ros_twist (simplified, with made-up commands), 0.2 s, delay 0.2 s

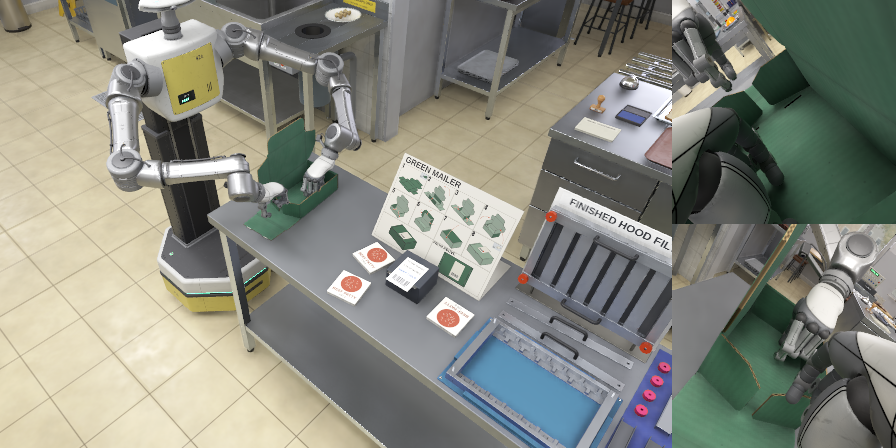R 653 -98 63, 0 17 -99, -1 99 17, 35, tips 14 15 126, 16 86 127, 7 47 80, -11 43 71. L 636 98 5, 0 -8 -100, -5 100 -8, 19, tips 16 -27 120, 17 -77 124, 7 -47 80, -11 -43 71. Base. Camera 1723 -945 1245, -50 54 -68, 73 68 -1

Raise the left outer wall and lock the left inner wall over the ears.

right_twist: {linear: {x: 0.009, y: -0.108, z: -0.044}, angular: {x: -0.06, y: 0.00, z: -0.32}}
right_gripper: {position: 0.029}
right_thumb: {thumb_x: 0.001, thumb_y: 0.004, thumb_z: 0.016}
right_index: {index_x: 0.005, index_y: -0.009, index_z: 0.002}
right_middle: {middle_x: 0.000, middle_y: 0.000, middle_z: 0.000}
right_ring: {ring_x: 0.000, ring_y: 0.000, ring_z: 0.000}
left_twist: {linear: {x: -0.001, y: -0.002, z: 0.001}, angular: {x: 0.00, y: 0.00, z: 0.00}}
left_gripper: {position: 0.035}
left_thumb: {thumb_x: 0.000, thumb_y: 0.000, thumb_z: 0.000}
left_index: {index_x: 0.005, index_y: 0.005, index_z: -0.002}
left_middle: {middle_x: 0.000, middle_y: 0.000, middle_z: 0.000}
left_ring: {ring_x: 0.000, ring_y: 0.000, ring_z: 0.000}
cmd_vel: {linear: {x: 0.000, y: 0.000}, angular: {z: 0.00}}
